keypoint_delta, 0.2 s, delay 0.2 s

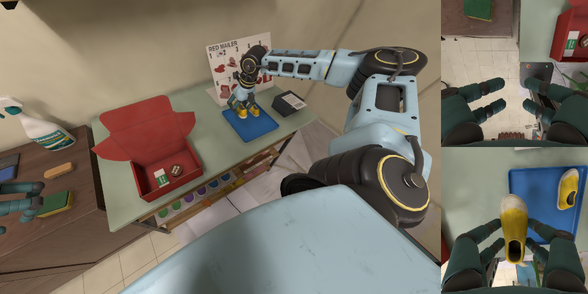R 96 442 513, -6 99 13, 89 0 45, 37, tips 19 -26 130, 19 26 131, -19 25 131, -19 -23 130. L -389 335 52, 0 100 0, 85 0 52, 25, tips 19 20 110, 19 -20 109, -19 -20 109, -19 20 109. Base. Head -32 56. Camera 580, 2 82 57, 100 -3 0

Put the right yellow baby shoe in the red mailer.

R429498371514499504485500492t500517495i500475491m500477492r500520492 L500500501497501497504501502i500500500m500500500r500500500 B500500500
